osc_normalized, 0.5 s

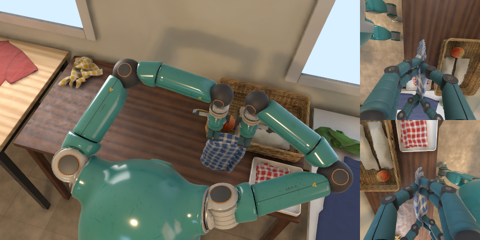R 332 -266 1097, 5 0 -100, -100 -2 -5, 0, tips 0 -11 146, 12 6 147, -12 4 147. L 329 -158 1099, 5 0 -100, 100 1 5, 0, tips 0 9 146, 12 -6 147, -12 -6 147. Base. Camera -304 -193 2050, 56 15 -81, 27 -96 2

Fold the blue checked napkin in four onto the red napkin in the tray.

[0.000, 0.000, 0.000, 0.000, 0.000, 0.000, 1.00, 0.000, 0.000, 0.000, 0.000, 0.000, 0.000, 0.000, 0.000, 0.000, 0.000, 0.000, 0.000, 0.000, 0.000, 0.000, 1.00, 0.000, 0.000, 0.000, 0.000, 0.000, 0.000, 0.000, 0.000, 0.000, -0.034, -0.502, 0.006]
